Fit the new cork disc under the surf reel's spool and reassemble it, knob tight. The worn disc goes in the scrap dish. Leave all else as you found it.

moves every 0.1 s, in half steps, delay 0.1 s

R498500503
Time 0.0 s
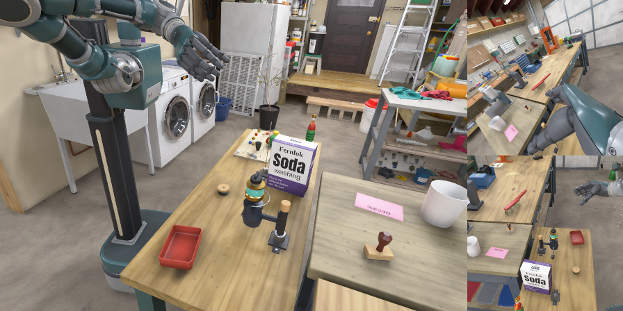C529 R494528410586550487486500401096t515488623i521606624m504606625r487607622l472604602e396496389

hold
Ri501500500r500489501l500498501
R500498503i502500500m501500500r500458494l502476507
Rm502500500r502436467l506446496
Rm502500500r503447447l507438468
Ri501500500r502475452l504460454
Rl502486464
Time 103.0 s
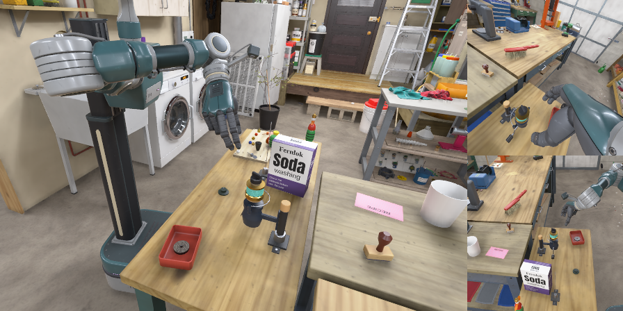C529 R503567396537593497491500400070t515504624i524589626m507589625r490540566l479539560e421529373

R486492509499490492500
hold
R499498502500500500500
hold
hold
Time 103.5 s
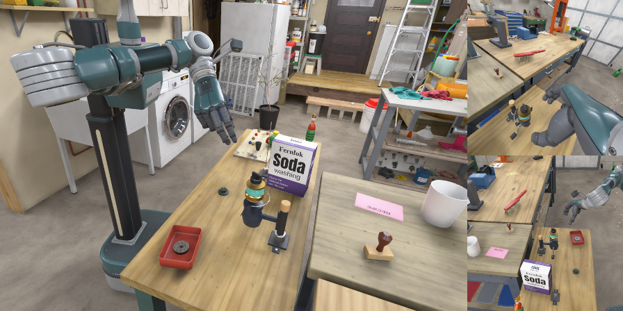C529 R501566397542591498497500400070t515504624i524589626m507589625r490540566l479539560e418531372

hold
hold
hold
hold
hold
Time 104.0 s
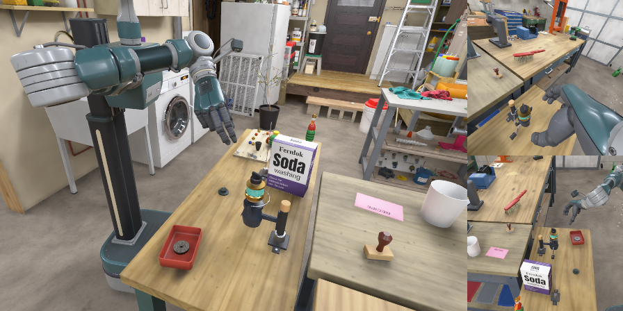C529 R501566397542591498497500400070t515504624i524589626m507589625r490540566l479539560e418531372

hold
hold
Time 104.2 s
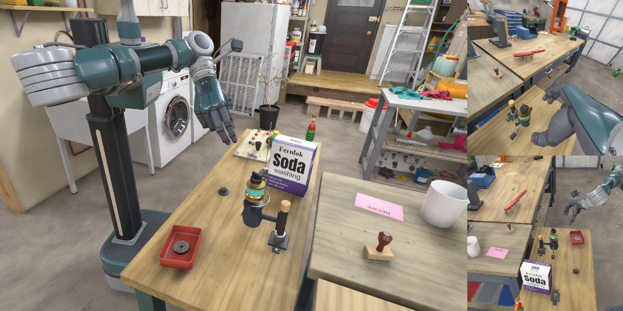C529 R501566397542591498497500400070t515504624i524589626m507589625r490540566l479539560e418531372

hold
hold
hold
hold
hold
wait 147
done
